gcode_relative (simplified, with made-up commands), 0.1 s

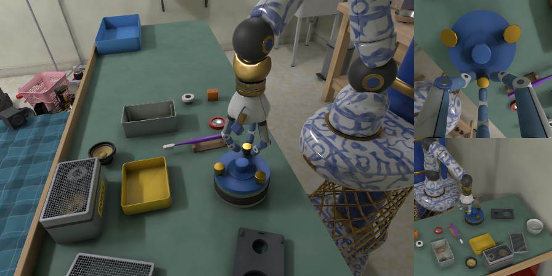R 444 45 975, 0 2 -100, 31 -95 -2, 31, tips 0 -23 147, 20 12 146, -21 12 147. Base. Camera 684 469 1413, -24 -72 -65, -94 35 -4

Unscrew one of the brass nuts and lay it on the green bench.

G91 G1 X0.3 Y0.0 Z-0.5 A0.1 B0.0 C-12.2 S30.7
